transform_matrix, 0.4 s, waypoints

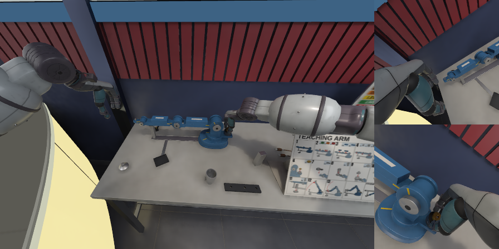R 798 -224 966, 3 -1 -100, 100 6 3, 25, tips 21 35 153, 30 81 154, 6 81 154. L 659 380 1174, 0 -1 -100, -100 0 0, 59, tips 22 -18 153, 30 -97 155, 6 -97 155. Base. Head 3 39. Camera 186 5 1482, 78 4 -63, 5 -100 0
right matrix: -0.058 0.998 0.030 0.798 0.998 0.058 -0.007 -0.224 -0.009 0.029 -1.000 0.966; gripper: 0.025; thumb: 0.021 0.035 0.153; index: 0.030 0.081 0.154; middle: 0.006 0.081 0.154
left matrix: 0.002 -1.000 0.004 0.659 -1.000 -0.002 -0.007 0.380 0.007 -0.004 -1.000 1.174; gripper: 0.059; thumb: 0.022 -0.018 0.153; index: 0.030 -0.097 0.155; middle: 0.006 -0.097 0.155
base: 0.000 0.000 0.000
head: 0.053 0.681

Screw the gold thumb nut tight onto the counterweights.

right matrix: -0.253 0.967 0.031 0.799 0.967 0.254 0.000 -0.226 -0.008 0.029 -1.000 0.966; gripper: 0.020; thumb: 0.022 0.041 0.152; index: 0.030 0.079 0.154; middle: 0.006 0.080 0.154
left matrix: 0.002 -1.000 0.003 0.659 -1.000 -0.002 -0.006 0.380 0.006 -0.003 -1.000 1.174; middle: 0.006 -0.097 0.154
